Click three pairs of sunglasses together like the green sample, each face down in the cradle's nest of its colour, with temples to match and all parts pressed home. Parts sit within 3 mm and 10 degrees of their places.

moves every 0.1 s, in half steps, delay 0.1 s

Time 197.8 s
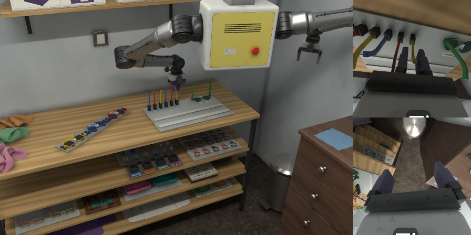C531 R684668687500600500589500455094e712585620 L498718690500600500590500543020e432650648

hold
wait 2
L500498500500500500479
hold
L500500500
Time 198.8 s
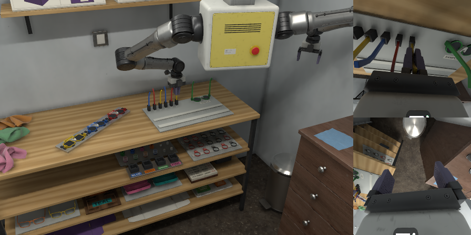C531 R684668687500600500589500455094e712585620 L498722690500600500590500543005e432651647

hold
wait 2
L500492500
L500482500
L500468500
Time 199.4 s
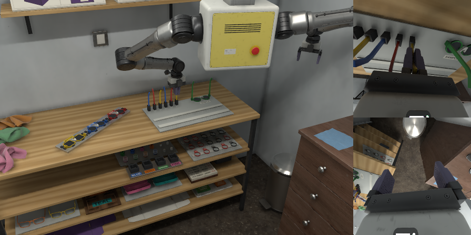C531 R684668687500600500589500455094e712585620 L498721690500600500590500543005e432651648

L500458500
L502450496
L503446488
L500450470500498500500e482476492
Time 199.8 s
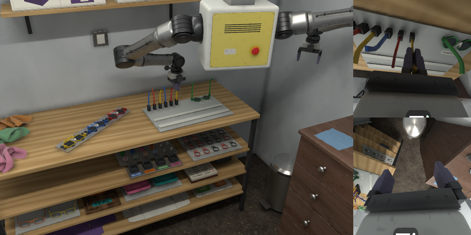C531 R684668687500600500589500455094e712585620 L498713689500600500590500543005e430648648

L492462448e474474475
L471478426500494500500
L449490412498492499500
L423498412498490499500
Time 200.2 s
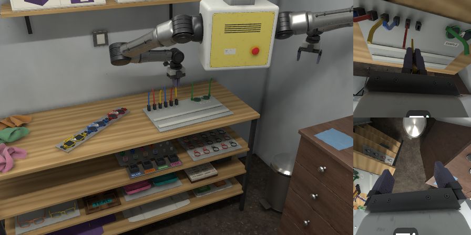C531 R684668687500600500589500455094e712585620 L496704679500600501589500545005e425643642

L405500417499490502500
L399500421499488502500
L398498423500488500500
L398498423500488500500
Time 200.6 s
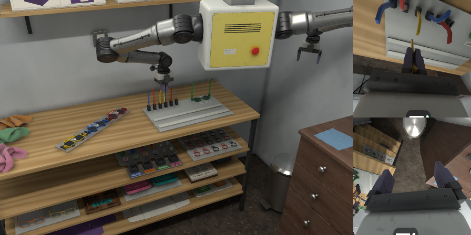C531 R684668687500600500589500455094e712585620 L478704662499600500585500552005e414628620

L398498423502488501500
L398498423501488503500
L399498421499488502500
L396498422500488500500
